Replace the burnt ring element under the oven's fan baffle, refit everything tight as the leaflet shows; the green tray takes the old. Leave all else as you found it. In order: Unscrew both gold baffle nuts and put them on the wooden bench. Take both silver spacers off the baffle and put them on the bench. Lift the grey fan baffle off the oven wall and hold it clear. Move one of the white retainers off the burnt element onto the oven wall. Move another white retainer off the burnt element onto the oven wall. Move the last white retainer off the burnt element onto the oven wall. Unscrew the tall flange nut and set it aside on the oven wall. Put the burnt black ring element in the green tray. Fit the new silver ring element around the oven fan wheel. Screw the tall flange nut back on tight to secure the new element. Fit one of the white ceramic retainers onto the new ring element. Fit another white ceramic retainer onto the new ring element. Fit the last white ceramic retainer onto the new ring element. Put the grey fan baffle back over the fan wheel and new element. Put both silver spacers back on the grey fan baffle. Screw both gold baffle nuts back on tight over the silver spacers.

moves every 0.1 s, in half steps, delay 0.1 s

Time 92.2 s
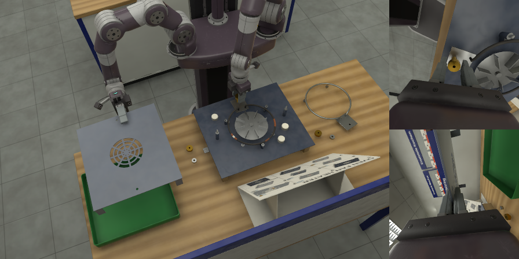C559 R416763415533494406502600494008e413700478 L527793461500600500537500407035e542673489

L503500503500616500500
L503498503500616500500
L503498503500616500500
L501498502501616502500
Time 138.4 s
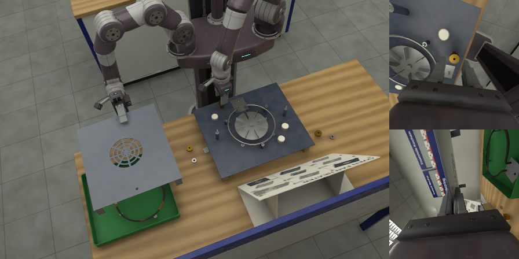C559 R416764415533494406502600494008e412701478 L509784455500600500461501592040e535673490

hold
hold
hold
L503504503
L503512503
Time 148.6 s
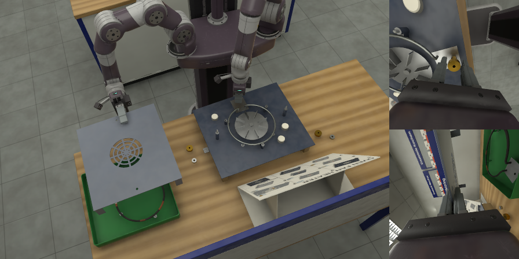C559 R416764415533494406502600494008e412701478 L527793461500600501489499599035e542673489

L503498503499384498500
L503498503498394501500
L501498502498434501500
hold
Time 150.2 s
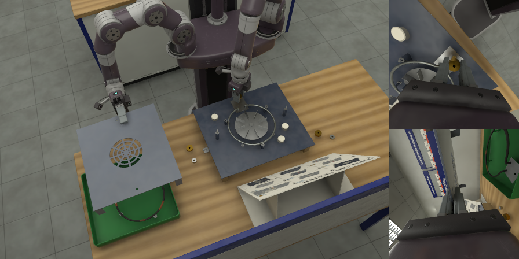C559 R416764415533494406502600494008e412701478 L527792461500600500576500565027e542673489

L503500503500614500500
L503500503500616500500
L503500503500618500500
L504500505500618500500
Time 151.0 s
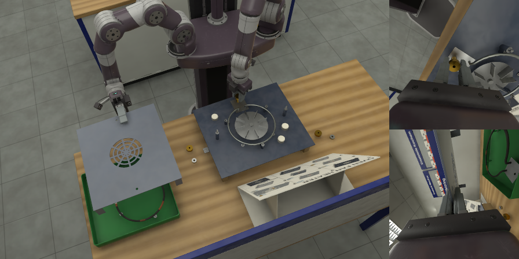C559 R416764415533494406502600494008e412701478 L527793462500600500548500412025e542673489

L503500503500616500500
L503500503500616500500
L503500503500618500500
L503500503500616500500
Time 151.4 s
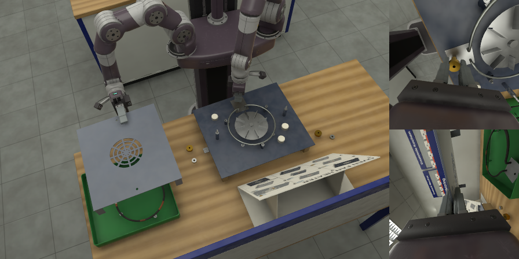C559 R416764415533494406502600494008e412701478 L527793461500600500461500408025e542673489

L503500503500614500500
L503500503500614500500
L503500503500616500500
L503500503500618500500
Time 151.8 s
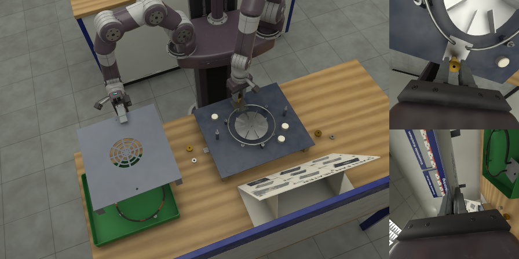C559 R416764415533494406502600494008e412701478 L527793461500600500404500471025e542673489

L503500503500608500500
L503500503500566500500
L504500505500522500500
L504500505500504500500
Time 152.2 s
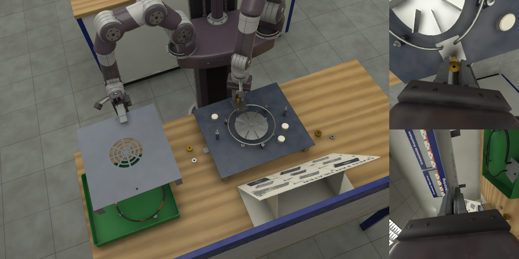C559 R416764415533494406502600494008e412701478 L527793461500600500403500523025e542673489

hold
L503498503
hold
hold
hold
L503498503500500500500
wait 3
L503498503500492500510
L503498503500450500500
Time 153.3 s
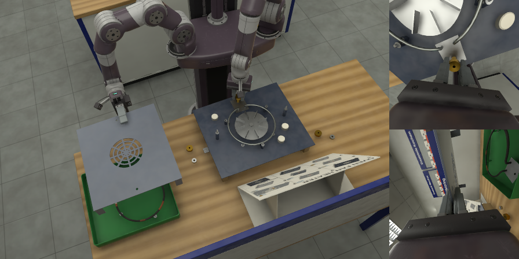C559 R416764415533494406502600494008e412701478 L527793461500600500403500523025e542673489

L503500503500406500500
L501500502500386500500
L501498502500384500500
L501498502500386500500
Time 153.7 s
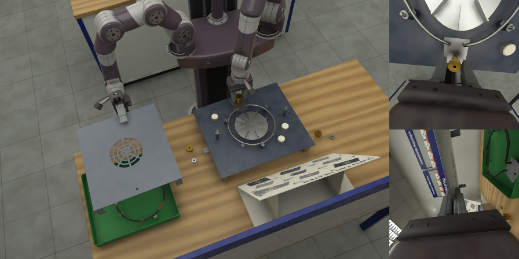C559 R416764415533494406502600494008e412701478 L527793461500600500411500454035e542673489

L503498503500384500500
L503498503500384500500
L501498502500384500500
L501498502502384499500
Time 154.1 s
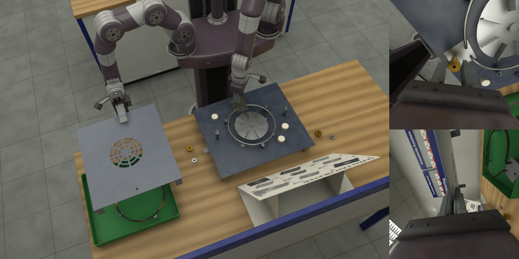C559 R416764415533494406502600494008e412701478 L527793461500600500479500402035e542673489

L500498503502384499500
L501500504500384500500
L503500503500384500500
L503498503500382500500
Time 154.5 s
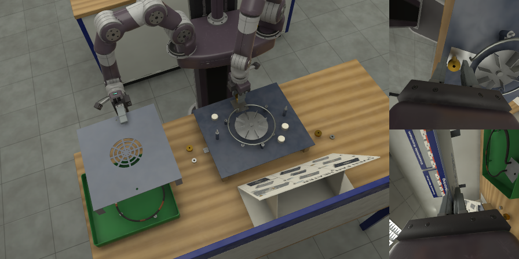C559 R416764415533494406502600494008e412701478 L527793462500600500563500422035e541673488

L501498502499384498500
L503498503500384500500
L503498503500384500500
L503500503500384500500
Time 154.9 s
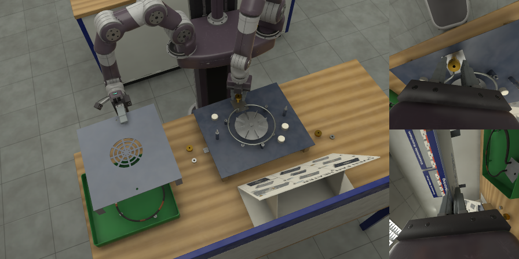C559 R416764415533494406502600494008e412701478 L527793462500600500600500501035e541673489

L501500502500384500500
L501498502500386500500
L501498504499384498500
L501498504499386498500
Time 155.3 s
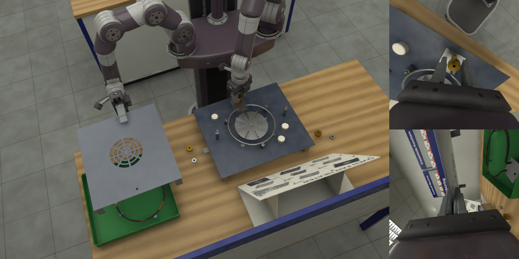C559 R416764415533494406502600494008e412701478 L527793461500600501562499578035e541673488

L501498502498384501500
L501500502498384501500
L503500503500384500500
L503498503500384500500
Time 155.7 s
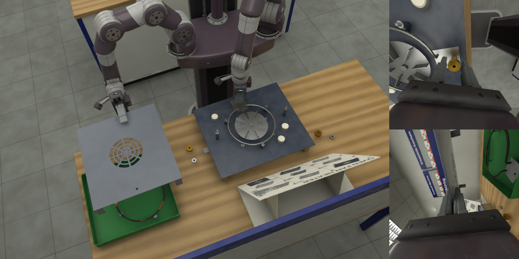C559 R416764415533494406502600494008e412701478 L527793462500600500478500598035e541673488

L501498502499394498500
L501498502499434498500
hold
L503498503500496500500
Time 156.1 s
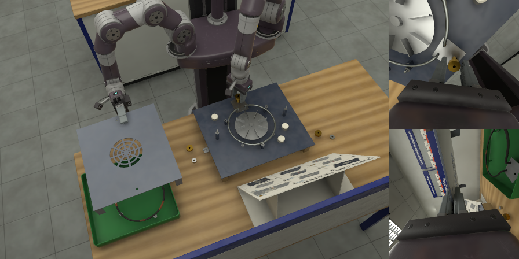C559 R416764415533494406502600494008e412701478 L527793461500600500425500566035e541673488

hold
hold
L501500502498550501465
L501500502498600501500
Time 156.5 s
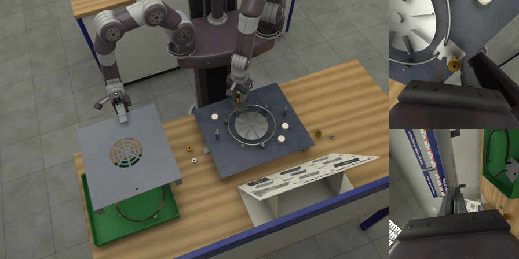C559 R416764415533494406502600494008e412701478 L527793461500600500428500569035e541673488

L503498503500616500500
L503498503500616500500
L503498503500618500500
L503498503500616500500
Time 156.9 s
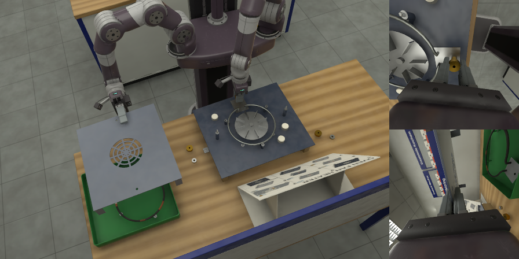C559 R416764415533494406502600494008e412701478 L527793461500600500507500600025e541673488

L503498503500616500500
L503498503500616500500
L503498503500616500500
L503498503500618500500
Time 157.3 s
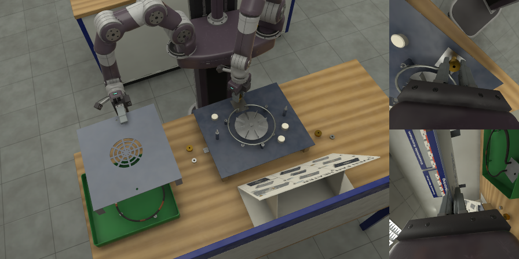C559 R416764415533494406502600494008e412701478 L527793461500600500582500557025e541673488

L503498503500616500500
L503498503500616500500
L503498503502616499500
L503498503502616499500
